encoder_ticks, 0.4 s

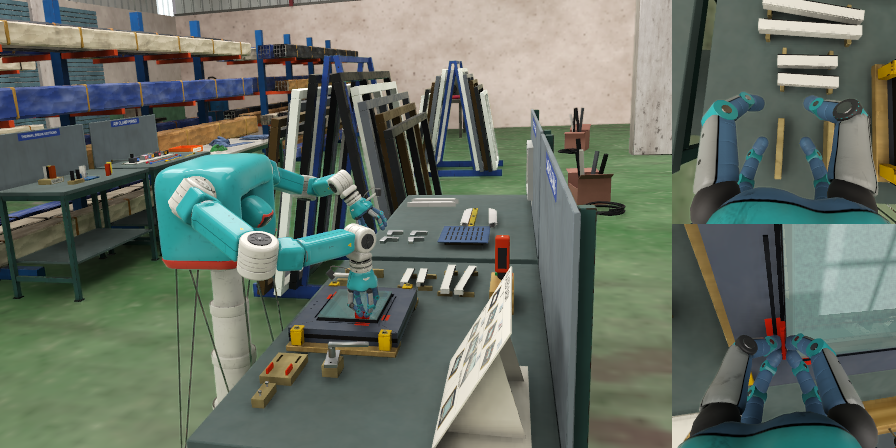R joints 55 48 -56 92 75 -84 11, 484 -231 89, 1 12 -99, 78 62 8, 10, tips 0 -12 123, 10 0 124, 0 11 123, -10 0 124. L joints 22 67 -23 132 -135 81 9, 441 339 177, 58 -1 -81, 57 -70 42, 60, tips 0 37 123, 37 0 123, 0 -36 123, -37 0 123. Torso joints 537. Base. Camera 772 -1847 712, -21 95 -22, 98 20 -5
2670,2599,1411,3097,2904,1089,2170,10,0,-12,123,10,0,124,0,11,123,-10,0,124,2295,2806,1785,3548,512,2970,2152,60,0,37,123,37,0,123,0,-36,123,-37,0,123,537,0,0,2048

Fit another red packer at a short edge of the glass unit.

2665,2591,1406,3090,2897,1096,2169,0,0,-10,122,3,0,121,0,7,121,-4,0,121,2295,2806,1785,3548,512,2970,2152,60,0,37,123,37,0,123,0,-37,123,-37,0,123,537,0,0,2048
